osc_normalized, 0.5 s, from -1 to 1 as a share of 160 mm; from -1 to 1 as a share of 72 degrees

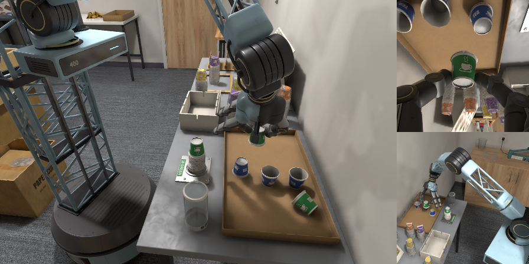R 817 -32 995, -3 50 -87, -100 -8 -1, 34, tips 0 -29 176, 30 116 164, 0 28 178, -30 117 163. Base. Camera 896 -613 1387, -34 74 -58, 91 41 -2

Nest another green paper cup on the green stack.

[-0.663, -0.312, 0.146, 0.002, -0.001, 0.250, 0.61, 0.000, 0.008, -0.004, 0.000, 0.000, 0.000, 0.000, 0.000, 0.000, 0.000, -0.006, -0.001, 0.000, 0.000, 0.000]
